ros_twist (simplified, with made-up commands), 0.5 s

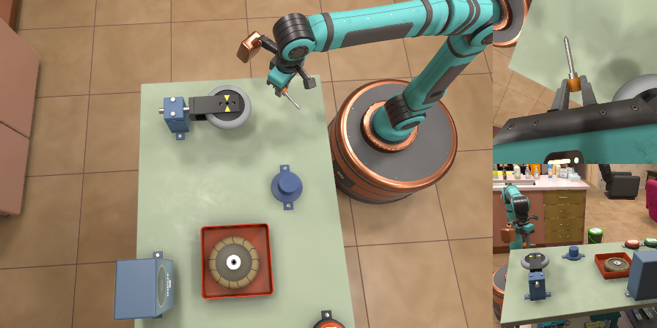R 610 240 1090, 1 6 -100, 47 88 5, 21. Camera 633 750 1996, 4 -28 -96, -99 -17 0

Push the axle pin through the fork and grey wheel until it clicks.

twist: {linear: {x: 0.086, y: 0.043, z: 0.096}, angular: {x: -0.22, y: -0.64, z: 0.19}}
gripper: {position: 0.000}
